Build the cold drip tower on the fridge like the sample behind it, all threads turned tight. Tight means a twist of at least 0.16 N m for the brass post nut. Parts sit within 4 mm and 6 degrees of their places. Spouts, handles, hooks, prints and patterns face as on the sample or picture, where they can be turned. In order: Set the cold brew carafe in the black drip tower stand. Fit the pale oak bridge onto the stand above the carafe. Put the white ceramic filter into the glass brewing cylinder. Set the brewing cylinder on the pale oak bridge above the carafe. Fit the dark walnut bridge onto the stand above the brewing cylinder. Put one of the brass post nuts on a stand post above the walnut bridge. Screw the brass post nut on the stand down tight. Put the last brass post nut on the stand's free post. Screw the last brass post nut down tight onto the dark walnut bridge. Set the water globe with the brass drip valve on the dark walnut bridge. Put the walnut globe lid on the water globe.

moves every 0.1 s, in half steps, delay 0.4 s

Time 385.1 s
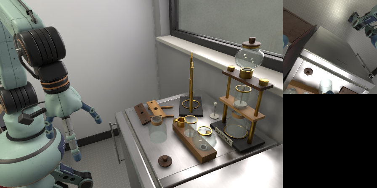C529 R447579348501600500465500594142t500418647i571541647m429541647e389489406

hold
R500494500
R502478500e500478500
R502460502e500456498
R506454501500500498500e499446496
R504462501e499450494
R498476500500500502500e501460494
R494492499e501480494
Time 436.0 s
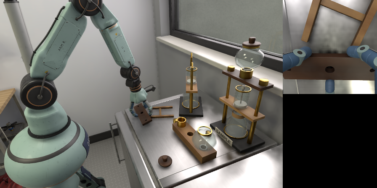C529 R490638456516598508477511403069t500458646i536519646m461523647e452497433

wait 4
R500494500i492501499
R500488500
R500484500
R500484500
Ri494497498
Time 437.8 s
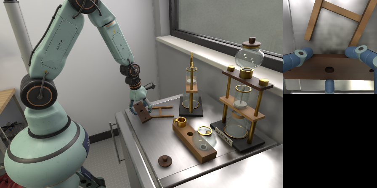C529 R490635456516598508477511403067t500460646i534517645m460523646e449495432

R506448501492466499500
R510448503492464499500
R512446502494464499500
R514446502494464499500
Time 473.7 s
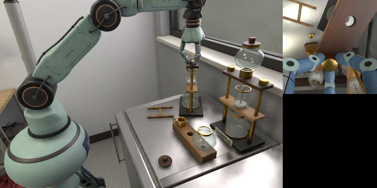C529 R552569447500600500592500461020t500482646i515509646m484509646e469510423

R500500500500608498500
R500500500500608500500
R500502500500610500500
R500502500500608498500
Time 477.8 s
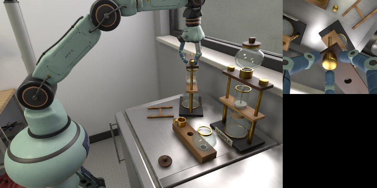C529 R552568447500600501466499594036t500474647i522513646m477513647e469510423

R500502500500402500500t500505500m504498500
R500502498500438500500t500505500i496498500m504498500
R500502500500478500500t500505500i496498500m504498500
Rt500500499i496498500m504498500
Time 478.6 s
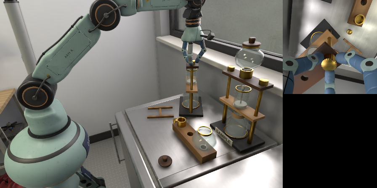C529 R552568447501600501400501491024t500480647i517510646m482510647e468510423

R500500500500588500500m509495496
R498500500500606500500t500508497i492495496m509494496
R498500500500608500500t500509496i490494495m510492495
R500498502500610500500t500510496i489493494m511492494
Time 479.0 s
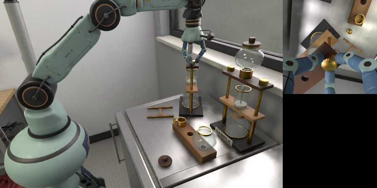C529 R552568447500600500400500499022t500481647i515509646m483510646e468510423

R500498500502610500500m512492494
R500498500502612498500
R500498500500608500500
R502498500500610500500m511491494
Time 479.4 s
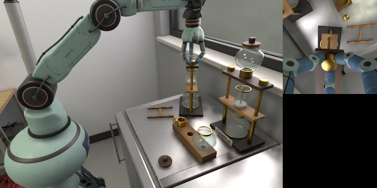C529 R552569447500600500428500570021t500482647i515509646m484510646e468510423

R502500500500610500500
R500498500500610500500
R502498498500610500500
R502498498500608498500
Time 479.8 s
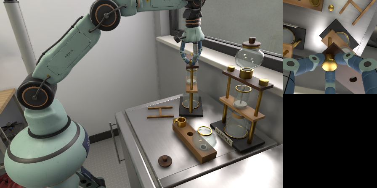C529 R552569447500600501504499600021t500482647i515509646m484510646e468510423

R500498498500610498500
R500498498502608500500i487494494
R502500498502610500500
R500498498500610498500
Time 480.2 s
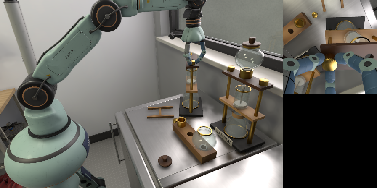C529 R552569447500600500577500564020t500482647i516508646m484510646e469510423

R499498496500610498500
R499500496500610500500
R499498496500610500500
R499498496500610500500
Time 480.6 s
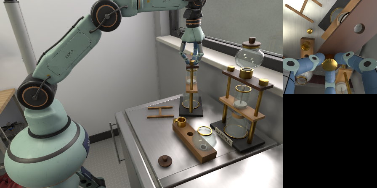C529 R552569447500600501599500486020t500482647i515508646m484510646e469510423

R497498496500610500500
R498498498500610500500
R498498498500610498500
R498498498500610498500
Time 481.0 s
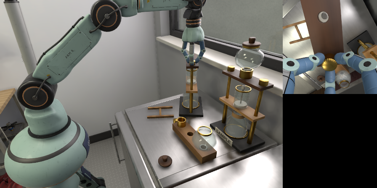C529 R552569447500600501548500412020t500482647i515508646m484510646e469510423

R498498498500610500500
R498500498500608500500i488495493m510491494
R498498498500600500500t500508497i491496496m508493496
R498498500500562500500t500503499i497499499m503498499
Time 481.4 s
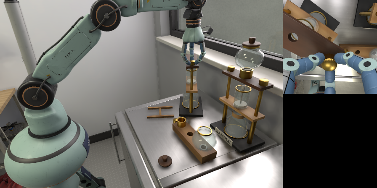C529 R552569447501600501476501403020t500481647i515508646m484509646e469510423

R498498500500524500500t500499500i501500500m500501500
Rt500497500i503501500m498502500
Rt500495500i504502500m496503500
Rt500494499i507504500m494504499
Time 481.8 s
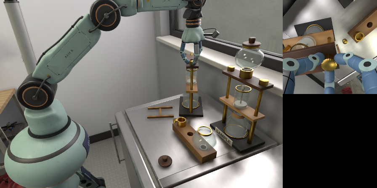C529 R552569447500600501416501446021t500481647i515509646m483509647e468510423

Ri505504500m496502500
Rt500498499
Ri501501500
hold
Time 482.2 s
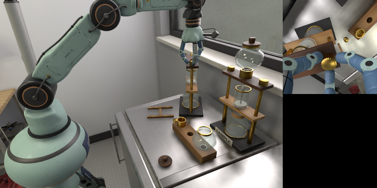C529 R552569447500600501413501450028t500477647i518510646m481511647e468510423

hold
R500498500500454500500
R500498500500406500500
R500498500500392500500
R502498500500392500500
R502498500500390500500
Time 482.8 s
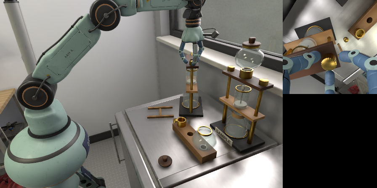C529 R552569447500600501414501450036t500474646i522513646m477513647e468510423

R500500500500392500500
R500500500498392500500
R500500500498390500500
R500500500500388502500
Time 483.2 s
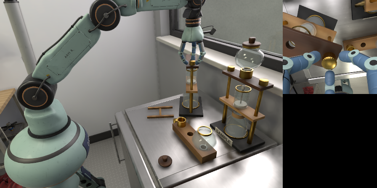C529 R552568447501600501483501402036t500474646i522513646m477513647e468510423

R500500500500392502500
R500502500500390500500
R500500502500392500500
R500498500500392500500
